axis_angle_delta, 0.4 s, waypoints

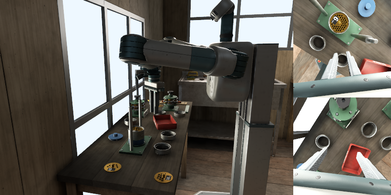R 517 -260 1007, 0 0 -100, -92 -38 0, 100. L 427 61 978, 0 0 -100, 61 -79 0, 28. Base. Camera 325 1200 1323, 12 -97 -23, -99 -12 -1

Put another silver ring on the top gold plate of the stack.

right position: -0.4 0.0 0.2; rotation: 0.06 -1.00 -0.03 0.2
left position: -0.3 0.0 0.1; rotation: 0.04 -1.00 0.00 0.2
base: -6.6 1.1 -2.2
